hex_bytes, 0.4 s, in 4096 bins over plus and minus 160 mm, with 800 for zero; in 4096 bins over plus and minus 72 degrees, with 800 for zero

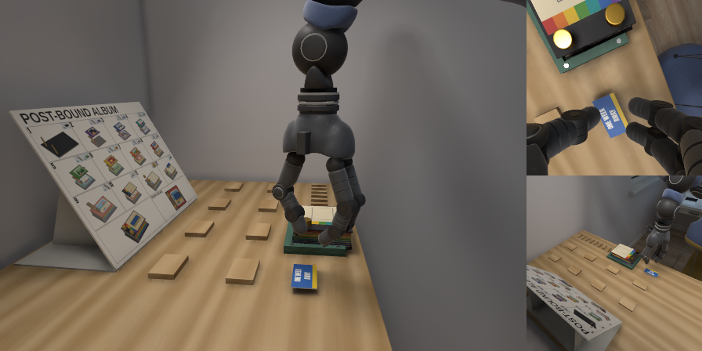R 80 210 532, 0 100 0, 81 0 -58, 29, tips 0 -27 177, 15 25 178, -15 25 178. Base. Camera 295, 0 23 97, 100 1 0

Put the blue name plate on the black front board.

7478078627FF7FC5E4CDB800800800800800800800800800800800800
